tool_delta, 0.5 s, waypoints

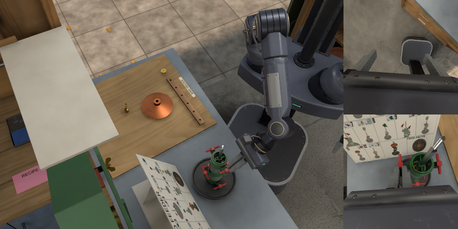R 205 1091 462, -59 77 -26, -40 0 92, 6. L 579 1005 454, 0 100 0, -85 0 53, 110. Base. Camera 1306, 0 85 52, 100 0 0

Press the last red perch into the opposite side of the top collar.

R501500501500500500494 L500502500500500500500 B500500500
